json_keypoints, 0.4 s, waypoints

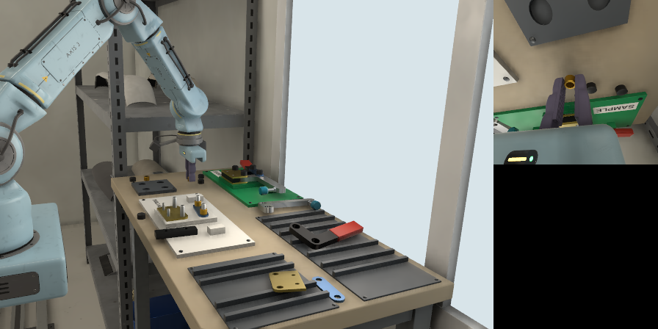R 524 251 24, 1 1 -100, 0 100 1, 14. Base. Camera 160 -897 352, 41 88 -24, 91 -42 3
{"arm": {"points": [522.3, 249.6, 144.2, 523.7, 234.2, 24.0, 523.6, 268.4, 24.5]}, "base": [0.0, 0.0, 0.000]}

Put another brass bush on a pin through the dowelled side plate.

{"arm": {"points": [466.8, 104.9, 181.7, 467.5, 95.4, 61.7, 467.5, 115.8, 61.8]}, "base": [0.0, 0.2, 0.000]}
